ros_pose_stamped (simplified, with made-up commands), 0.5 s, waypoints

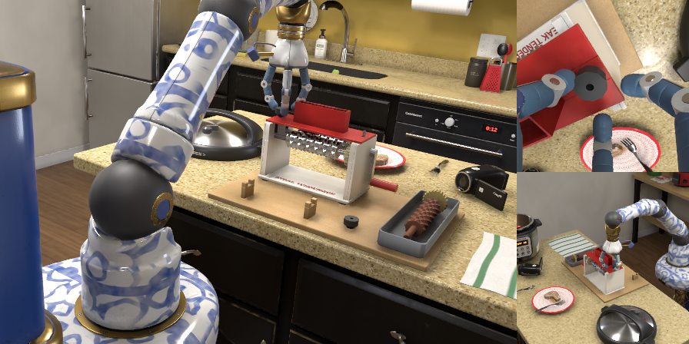R 616 74 173, 0 -1 -100, 87 49 -1, 41, tips 0 -33 148, 22 13 147, -23 13 146. Base. Camera -428 -481 438, 81 47 -34, 53 -85 8
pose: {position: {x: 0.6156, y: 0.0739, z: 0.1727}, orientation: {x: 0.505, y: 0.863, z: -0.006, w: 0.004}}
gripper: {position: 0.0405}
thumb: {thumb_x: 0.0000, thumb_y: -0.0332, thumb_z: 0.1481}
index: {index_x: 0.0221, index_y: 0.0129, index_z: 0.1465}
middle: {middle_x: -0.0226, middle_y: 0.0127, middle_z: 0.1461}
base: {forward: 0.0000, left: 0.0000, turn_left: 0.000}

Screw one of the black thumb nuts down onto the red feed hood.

pose: {position: {x: 0.5850, y: 0.0607, z: 0.1719}, orientation: {x: 0.505, y: 0.863, z: -0.003, w: 0.004}}
gripper: {position: 0.0353}
thumb: {thumb_x: 0.0000, thumb_y: -0.0257, thumb_z: 0.1464}
index: {index_x: 0.0226, index_y: 0.0126, index_z: 0.1461}
middle: {middle_x: -0.0213, middle_y: 0.0140, middle_z: 0.1464}
base: {forward: 0.0002, left: 0.0004, turn_left: 0.002}
